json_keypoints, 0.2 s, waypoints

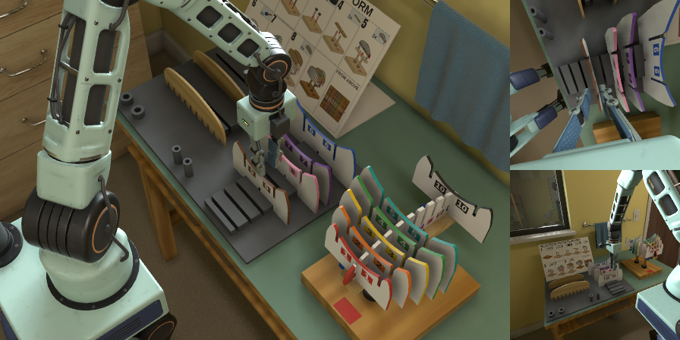R 435 65 146, 0 0 -100, 100 -1 0, 22. Base. Camera -65 -584 1195, 36 49 -80, 80 -60 -1
{"arm": {"points": [434.8, 65.2, 265.6, 413.6, 64.9, 145.7, 455.6, 64.7, 145.6]}, "base": [0.0, 0.0, 0.000]}

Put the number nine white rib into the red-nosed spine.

{"arm": {"points": [434.6, 65.1, 263.5, 413.4, 64.9, 143.6, 455.4, 64.7, 143.5]}}
